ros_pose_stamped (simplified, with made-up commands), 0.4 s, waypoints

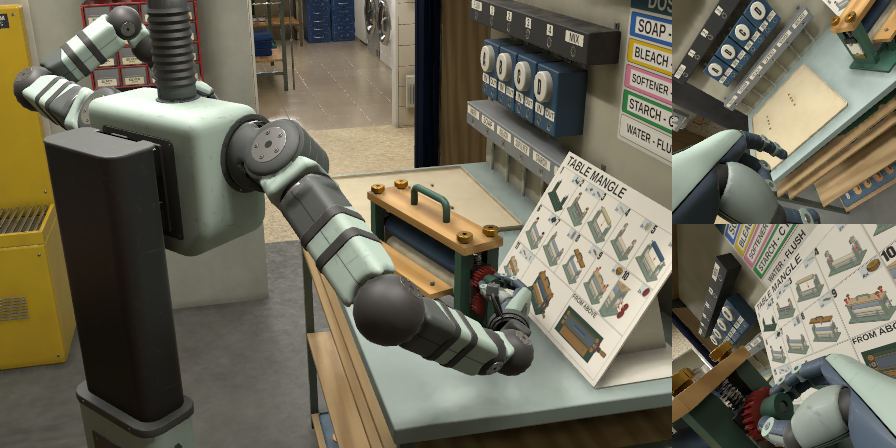R 378 -390 977, 39 92 3, 92 -39 0, 19, tips 13 26 104, 20 56 105, 5 58 104, -8 34 52. L 394 357 1157, 0 0 -100, -88 47 0, 32, tips 12 -11 105, 18 -81 105, 5 -30 61, -11 -81 102. Base. Camera -743 -1001 1605, 70 60 -38, 64 -77 -3
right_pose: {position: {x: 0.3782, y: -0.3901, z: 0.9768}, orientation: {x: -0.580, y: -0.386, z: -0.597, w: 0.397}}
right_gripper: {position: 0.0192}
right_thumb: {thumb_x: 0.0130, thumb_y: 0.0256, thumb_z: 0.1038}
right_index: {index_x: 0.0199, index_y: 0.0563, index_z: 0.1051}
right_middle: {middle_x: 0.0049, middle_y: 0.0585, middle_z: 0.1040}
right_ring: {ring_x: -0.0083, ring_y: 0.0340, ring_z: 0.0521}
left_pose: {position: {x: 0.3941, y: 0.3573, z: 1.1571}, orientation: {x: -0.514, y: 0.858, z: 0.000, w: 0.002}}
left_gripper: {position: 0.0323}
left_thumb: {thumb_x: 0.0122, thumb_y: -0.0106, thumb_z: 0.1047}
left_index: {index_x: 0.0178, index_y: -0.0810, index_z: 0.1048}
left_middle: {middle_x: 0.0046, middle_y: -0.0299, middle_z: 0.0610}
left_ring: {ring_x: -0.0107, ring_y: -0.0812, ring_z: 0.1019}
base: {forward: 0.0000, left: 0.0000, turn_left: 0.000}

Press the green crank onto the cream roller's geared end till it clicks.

right_pose: {position: {x: 0.3767, y: -0.3968, z: 0.9769}, orientation: {x: -0.580, y: -0.386, z: -0.597, w: 0.397}}
right_gripper: {position: 0.0035}
right_thumb: {thumb_x: 0.0139, thumb_y: 0.0403, thumb_z: 0.0993}
right_index: {index_x: 0.0188, index_y: 0.0477, index_z: 0.1030}
right_middle: {middle_x: 0.0049, middle_y: 0.0541, middle_z: 0.1029}
right_ring: {ring_x: -0.0083, ring_y: 0.0340, ring_z: 0.0496}
left_pose: {position: {x: 0.3946, y: 0.3575, z: 1.1569}, orientation: {x: -0.514, y: 0.858, z: 0.001, w: 0.002}}
left_gripper: {position: 0.0321}
left_thumb: {thumb_x: 0.0121, thumb_y: -0.0103, thumb_z: 0.1047}
left_index: {index_x: 0.0178, index_y: -0.0817, index_z: 0.1048}
left_middle: {middle_x: 0.0046, middle_y: -0.0295, middle_z: 0.0615}
left_ring: {ring_x: -0.0107, ring_y: -0.0811, ring_z: 0.1019}
base: {forward: 0.0001, left: 0.0000, turn_left: 0.000}
